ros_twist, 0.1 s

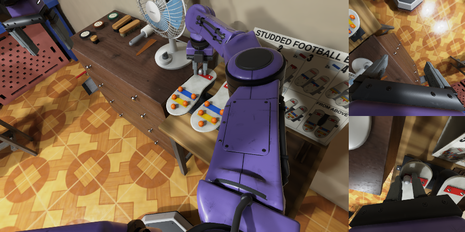R 661 -334 168, 0 0 -100, -31 -95 0, 28. L 588 100 417, 0 0 -100, 0 100 0, 94. Base. Camera 111 -238 681, 56 5 -83, -10 -99 -13

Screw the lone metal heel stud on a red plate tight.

right_twist: {linear: {x: 0.000, y: 0.000, z: 0.000}, angular: {x: 0.00, y: 0.00, z: 0.00}}
right_gripper: {position: 0.028}
left_twist: {linear: {x: 0.000, y: 0.000, z: 0.000}, angular: {x: 0.00, y: 0.00, z: 0.00}}
left_gripper: {position: 0.094}
cmd_vel: {linear: {x: 0.000, y: 0.000}, angular: {z: 0.00}}
